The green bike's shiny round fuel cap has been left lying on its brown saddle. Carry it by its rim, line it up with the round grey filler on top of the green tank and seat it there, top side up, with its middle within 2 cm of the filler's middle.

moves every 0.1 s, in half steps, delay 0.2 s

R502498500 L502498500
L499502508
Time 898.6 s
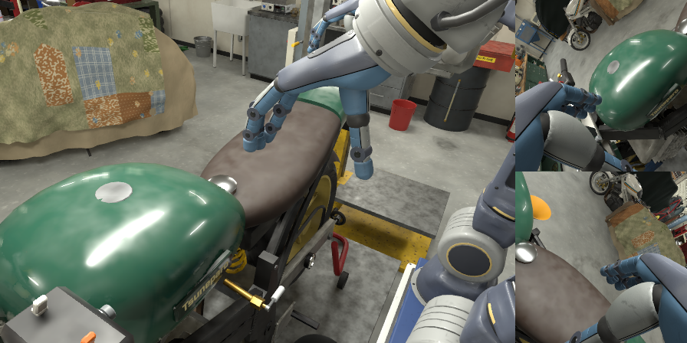C534 R540556445500600500416500554080t513490603i518589604m503590605r489590602e620541385 L512546326500600500584500446081t513510603i518411604m503411605r489410602e598546308

L495506525
L492510545
L488514564
L484520579502500500500
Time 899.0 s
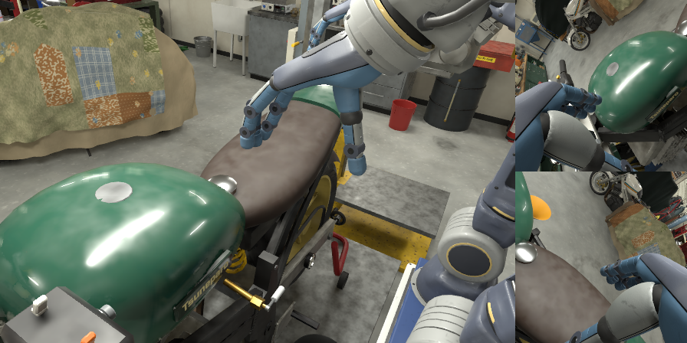C534 R540556446500600500416500554080t513490603i518589604m503590605r489590602e620541385 L511547329500600500584500446081t513510603i518411604m503411605r489410602e598546309

L480526589
L480530593504500499500
L480532593
L480534591
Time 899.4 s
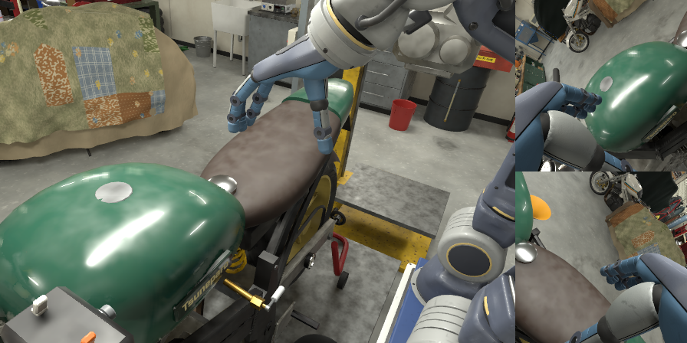C534 R540556446500600500416500554080t513490603i518589604m503590605r489590602e620541385 L507552347501600501584500446081t513510603i518411604m503411605r489410602e596545312

L480538591502502500500
L480538591504502497500
L480540591504500497500
L482542589504500499500
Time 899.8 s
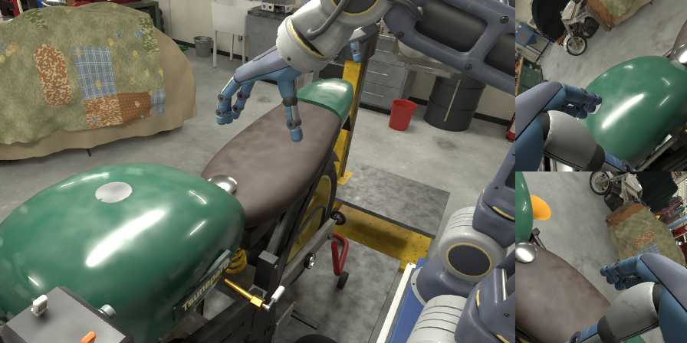C534 R540556446500600500416500554080t513490603i518589604m503590605r489590602e620541385 L502560368501600502584500446081t513510603i518411604m503411605r489410602e591543318

L481544587
L481544587504500499500
L481546587
L481550585504500499500
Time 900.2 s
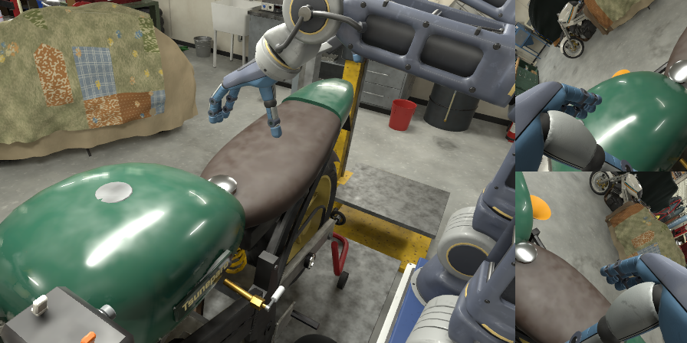C534 R540556446500600500416500554080t513490603i518589604m503590605r489590602e620541385 L497569387503600504584500446081t513510603i518411604m503411605r489410602e584541325

L483552583504502499500
L483554581
L483554581502500500500
L482558579504500497500
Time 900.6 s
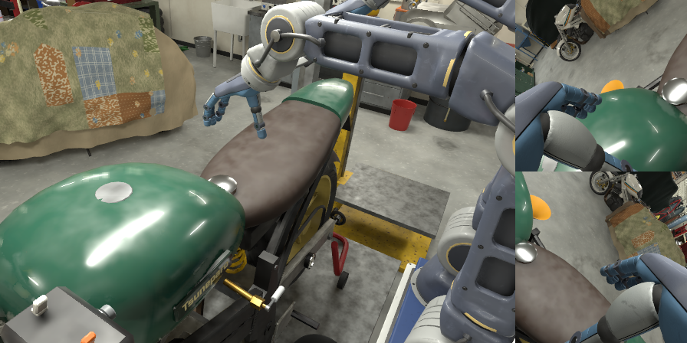C534 R540556446500600500416500554080t513490603i518589604m503590605r489590602e620541385 L493581406504600506584500445081t513510603i518411604m503411605r489410602e575541333

L484560577
L484562575504500499500
L485566573
L485572567
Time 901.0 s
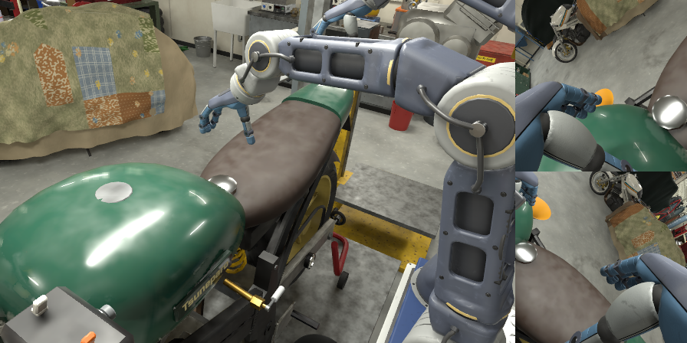C534 R540556446500600500416500554080t513490603i518589604m503590605r489590602e620541385 L489594424505600508584500445081t513510603i518411604m503411605r489410602e565543344

L486576562502502500500
L491574552
L493568539502500500500
L497558525
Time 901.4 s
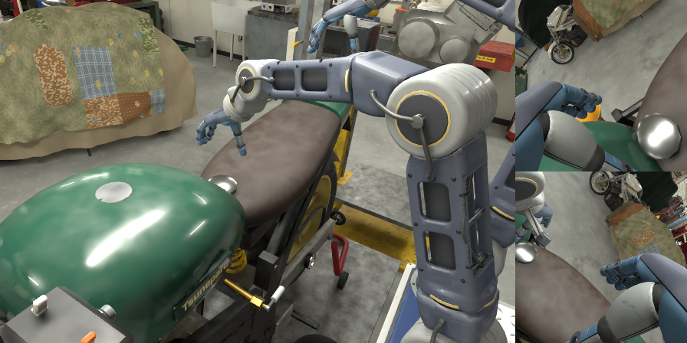C534 R540556446500600500416500554080t513490603i518589604m503590605r489590602e620541385 L485610439506599509583500445081t513510603i518411604m503411605r489410602e556547356

L499546510502500500500
L500528502
hold
hold
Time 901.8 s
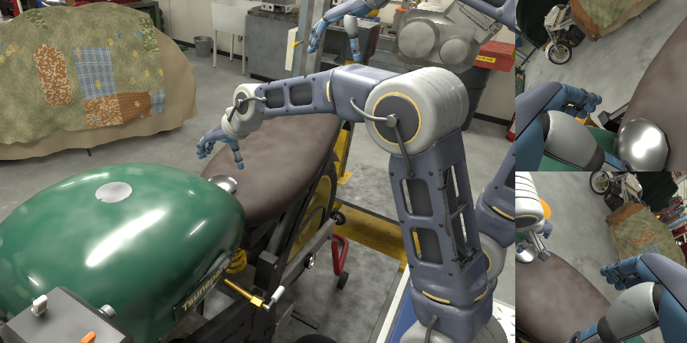C534 R540556446500600500416500554080t513490603i518589604m503590605r489590602e620541385 L484622443506599510583501445081t513510603i518411604m503411605r489410602e552550363

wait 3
L504496497
hold
hold
L502500498
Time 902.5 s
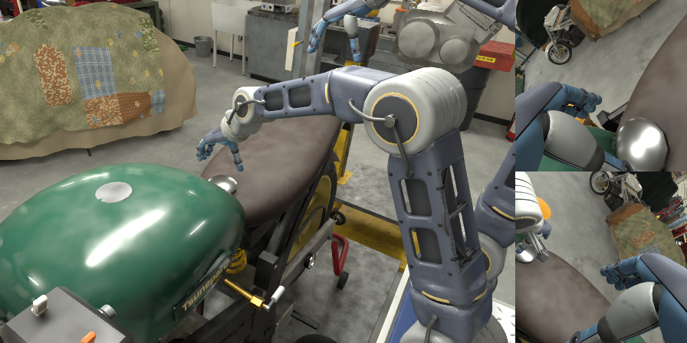C534 R540556446500600500416500554080t513490603i518589604m503590605r489590602e620541385 L484622443506599510583501445081t513510603i518411604m503411605r489410602e551551363

L502512500
L502528502
L502542502
L502550502
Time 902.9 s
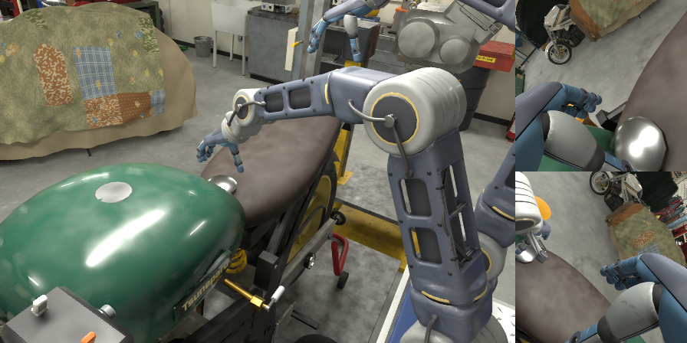C534 R540556446500600500416500554080t513490603i518589604m503590605r489590602e620541385 L484624444506599510583501445081t513510603i518411604m503411605r489410602e551551363

L502550502
L502544502
L502534502
L502526500
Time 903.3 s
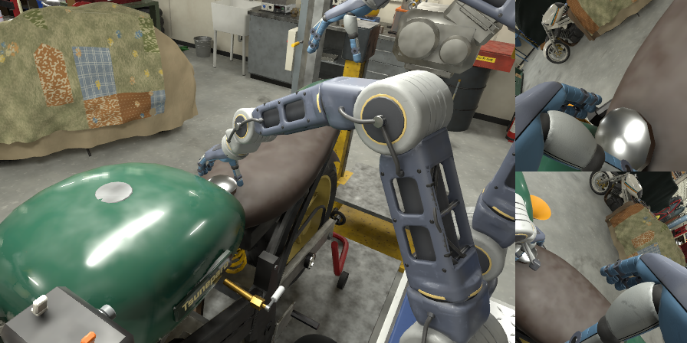C534 R540556446500600500416500554080t513490603i518589604m503590605r489590602e620541385 L484635444506599510583501445081t513510603i518411604m503411605r489410602e549553367

L504518497
L506512497
L504506497
hold
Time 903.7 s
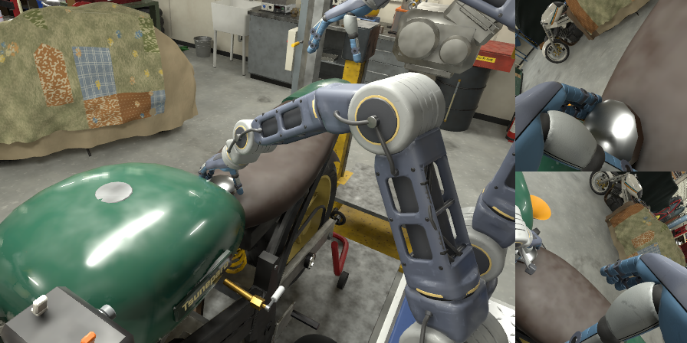C534 R540556446500600500416500554080t513490603i518589604m503590605r489590602e620541385 L485641445506599510583501445081t513510603i518411604m503411605r489410602e548555369

hold
Lt500496501i500505501m500505500r500505500
hold
Li500506501m500505500r500505500
Lt500494500i500505500m500505500r500505500
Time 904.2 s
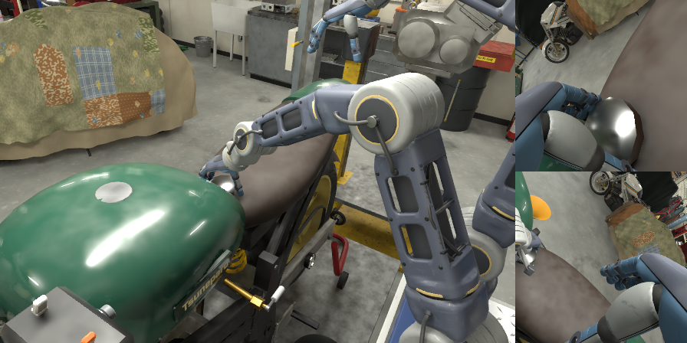C534 R540556446500600500416500554080t513490603i518589604m503590605r489590602e620541385 L485641444506599510583501445081t513510604i518412605m503411605r489411602e548555370

Lt500494500i500505500m500505500r500505500
Lt500495500i500504500m500505500r500505500
Lt500501500i500499500m500505500r500505500
Lt500491501i500504501m500502500r500505500
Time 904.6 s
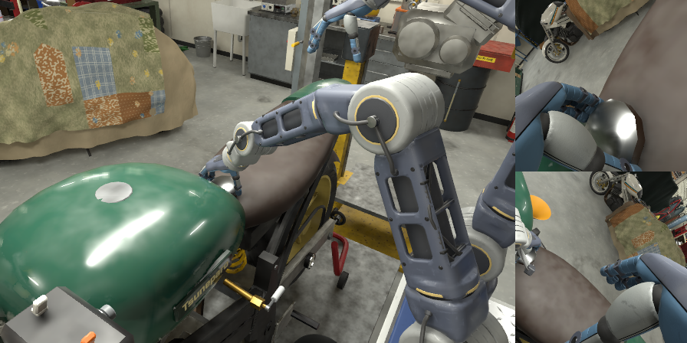C534 R540556446500600500416500554080t513490603i518589604m503590605r489590602e620541385 L485641444506599510583501445072t513503604i518419605m503418605r490418602e548555370

Lt500482501i500508501m500503500
Lt500475501i500512501m500504500
Lm500506500
Lt501478500i499513501m500508500r500503500
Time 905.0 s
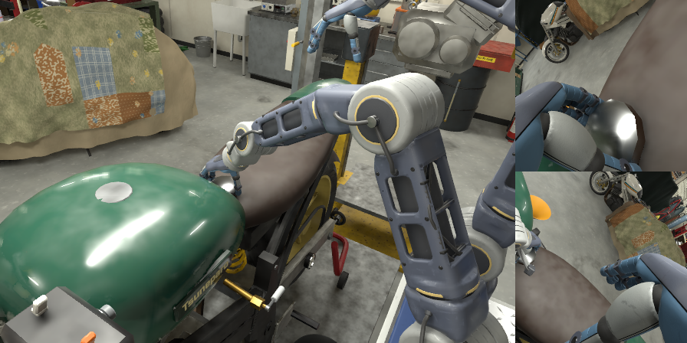C534 R540556446500600500416500554080t513490603i518589604m503590605r489590602e620541385 L485641444506599510583501445070t513502604i518420606m503419605r490424602e548555370

hold
hold
L502484498
L501468496
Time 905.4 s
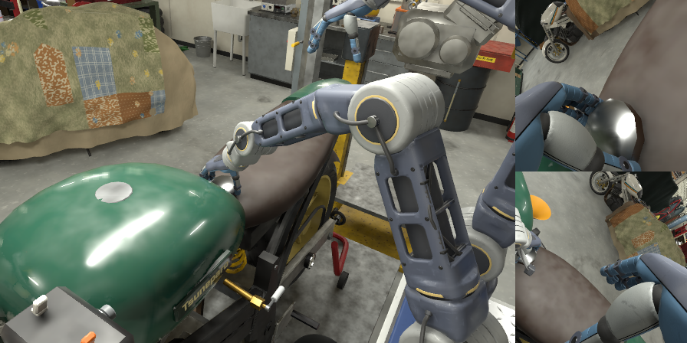C534 R540556446500600500416500554080t513490603i518589604m503590605r489590602e620541385 L485641444506599510583501445068t513500605i517420606m503419605r489424602e548555370

L499448494500498500500
L497432490500494500500
L494422485500488500500
L491418479498482500500
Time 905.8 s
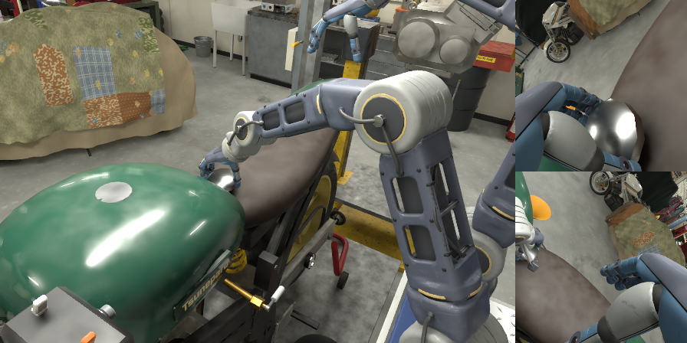C534 R540556446500600500416500554080t513490603i518589604m503590605r489590602e620541385 L484634444506599510584501446068t513500605i517420606m503419605r489424602e550553367

L486418474498478500500t499479500r500503500
L484420470498474500500
L481424464496472501500
L481428460496470501500
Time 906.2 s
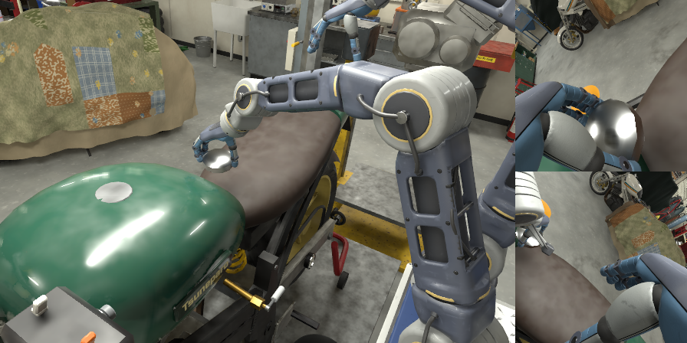C534 R540556446500600500416500554080t513490603i518589604m503590605r489590602e620541385 L481617439504599510591500458068t513500605i517420606m503419605r489424602e554550363

L478430457498468498500
L474434453498466498500
L471438449496464501500
L471442445496464501500
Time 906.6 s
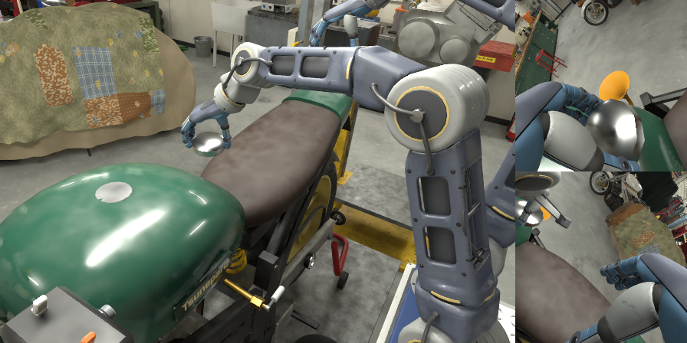C534 R540556446500600500416500554080t513490603i518589604m503590605r489590602e620541385 L476601430503600509598499480068t513500605i517420606m503419605r489424602e557548361

L468446444496464501500
L466450440496462499500
L466456438496462499500
L463460436496464501500
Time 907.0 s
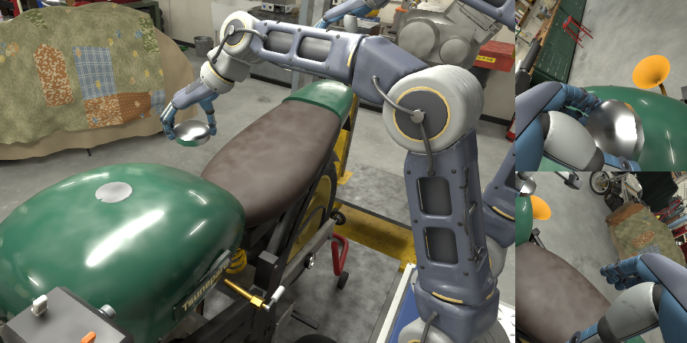C534 R540556446500600500416500554080t513490603i518589604m503590605r489590602e620541385 L469590419501600506600499508068t513500605i517420606m503419605r489424602e556549361

L461464433496464501500
L461470431496466501500
L461478431496468501500
L460482429496468499500
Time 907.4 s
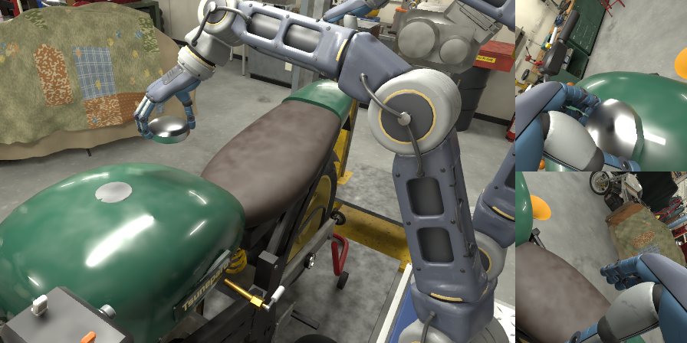C534 R540556446500600500416500554080t513490603i518589604m503590605r489590602e620541385 L460582405500600504594499535068t513500605i517420606m503419605r489424602e552551363

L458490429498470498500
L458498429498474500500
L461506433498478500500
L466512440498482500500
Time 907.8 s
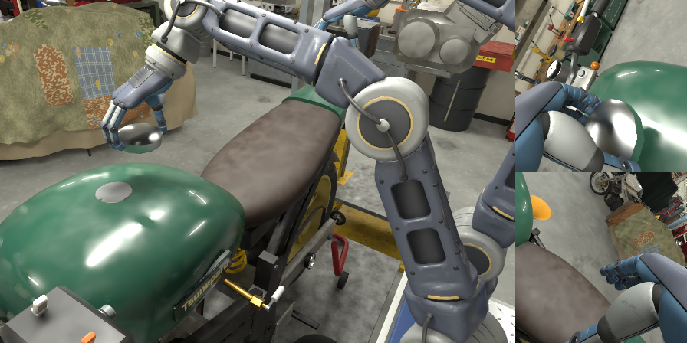C534 R540556446500600500416500554080t513490603i518589604m503590605r489590602e620541385 L451579390500600502583499555068t513500605i517420606m503419605r489424602e544554365

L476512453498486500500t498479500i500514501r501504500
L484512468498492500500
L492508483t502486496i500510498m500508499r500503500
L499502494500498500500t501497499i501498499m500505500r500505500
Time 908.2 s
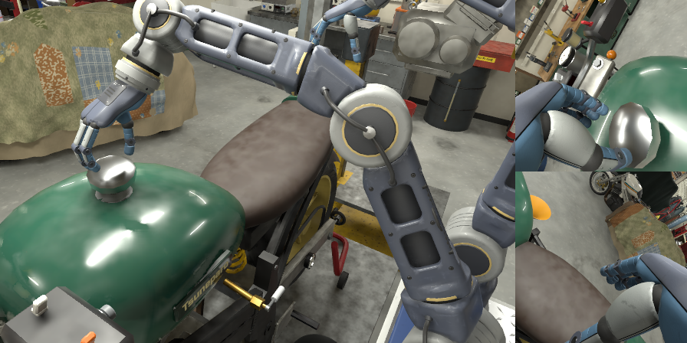C534 R540556446500600500416500554080t513490603i518589604m503590605r489590602e620541385 L444582378500600500576500565042t511484605i517431607m503426605r490427602e538556364

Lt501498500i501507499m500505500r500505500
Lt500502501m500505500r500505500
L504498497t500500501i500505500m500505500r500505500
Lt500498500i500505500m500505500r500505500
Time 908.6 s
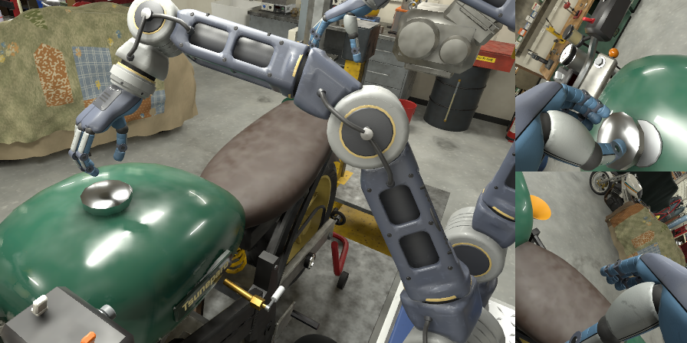C534 R540556446500600500416500554080t513490603i518589604m503590605r489590602e620541385 L443583377500600500575500566030t512477604i518437605m503432605r490432602e538557363

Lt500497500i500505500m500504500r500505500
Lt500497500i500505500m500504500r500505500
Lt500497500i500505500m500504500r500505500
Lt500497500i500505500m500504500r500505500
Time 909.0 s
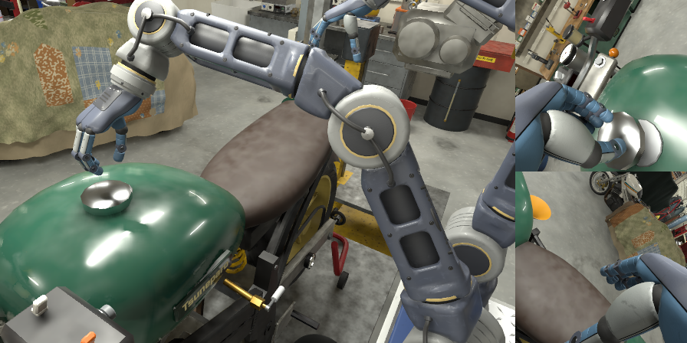C534 R540556446500600500416500554080t513490603i518589604m503590605r489590602e620541385 L443583377500600500575500566022t513476604i518444605m503438605r490438602e538557363

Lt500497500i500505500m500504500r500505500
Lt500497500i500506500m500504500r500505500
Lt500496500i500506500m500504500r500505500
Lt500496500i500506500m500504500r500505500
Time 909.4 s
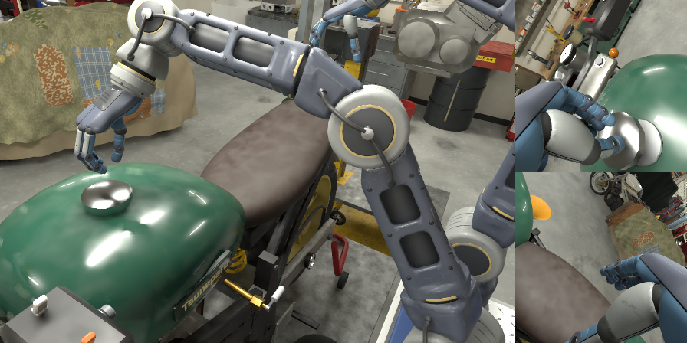C534 R540556446500600500416500554080t513490603i518589604m503590605r489590602e620541385 L443583377500600500575500566014t513472604i518450606m503443605r490444602e538557363

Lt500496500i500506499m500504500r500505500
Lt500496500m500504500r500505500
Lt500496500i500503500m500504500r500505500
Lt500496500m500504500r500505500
